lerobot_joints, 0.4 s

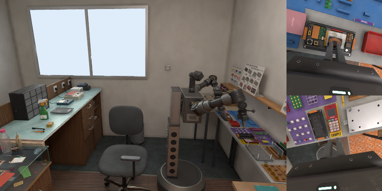R joints 136 43 -124 128 -67 10 -10, 476 -299 1014, 25 0 -97, 0 -100 -1, 13. L joints 114 33 -122 133 -65 -28 5, 504 237 904, 50 -1 -87, -1 -100 0, 10. Torso joints 662. Base. Camera -318 -1877 1754, -7 96 -29, 100 7 0
{"right_j1.pos": 135.6, "right_j2.pos": 43.1, "right_j3.pos": -124.3, "right_j4.pos": 127.5, "right_j5.pos": -66.9, "right_j6.pos": 10.3, "right_j7.pos": -9.8, "right_grip.pos": 12, "left_j1.pos": 113.8, "left_j2.pos": 33.0, "left_j3.pos": -122.4, "left_j4.pos": 133.3, "left_j5.pos": -65.4, "left_j6.pos": -27.7, "left_j7.pos": 4.9, "left_grip.pos": 9, "t1.pos": 662.2, "forward.pos": 0.0, "left.pos": 0.0, "turn_left.pos": 0.0}

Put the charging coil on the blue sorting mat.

{"right_j1.pos": 135.4, "right_j2.pos": 43.1, "right_j3.pos": -124.4, "right_j4.pos": 127.5, "right_j5.pos": -66.9, "right_j6.pos": 10.2, "right_j7.pos": -9.9, "right_grip.pos": 12, "left_j1.pos": 113.8, "left_j2.pos": 39.7, "left_j3.pos": -122.6, "left_j4.pos": 124.6, "left_j5.pos": -60.8, "left_j6.pos": -23.8, "left_j7.pos": -10.6, "left_grip.pos": 6, "t1.pos": 663.0, "forward.pos": 0.0, "left.pos": 0.0, "turn_left.pos": 0.0}
